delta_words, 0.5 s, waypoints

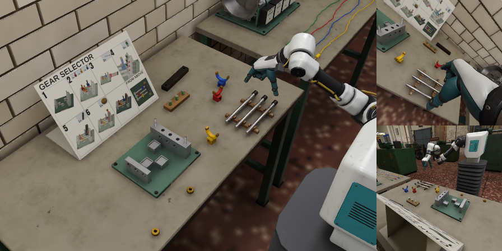R 263 903 1066, 0 100 -1, -80 1 60, 72, tips 15 -12 123, 15 106 124, 6 44 75, -10 40 66, -22 39 59. Base. Camera 1954, 1 72 69, 100 -1 0

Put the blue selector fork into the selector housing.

R left 2 up 7 near 12 tipaway 1 close 1t500500500i500500500m500500500r500500500l501500500 B513455546
